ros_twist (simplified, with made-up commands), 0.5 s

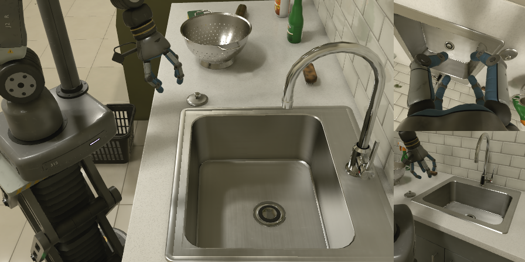R 204 291 1102, 37 12 -92, -25 97 3, 58, tips 0 -36 123, 35 0 123, 0 35 123, -35 0 123. Camera 937 -257 1695, -58 50 -64, 68 73 -4

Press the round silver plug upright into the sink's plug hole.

twist: {linear: {x: -0.059, y: 0.085, z: -0.041}, angular: {x: 0.57, y: 0.43, z: -0.84}}
gripper: {position: 0.057}
thumb: {thumb_x: 0.000, thumb_y: 0.000, thumb_z: 0.000}
index: {index_x: 0.000, index_y: 0.000, index_z: 0.000}
middle: {middle_x: 0.000, middle_y: 0.000, middle_z: 0.000}
ring: {ring_x: 0.000, ring_y: 0.000, ring_z: 0.000}
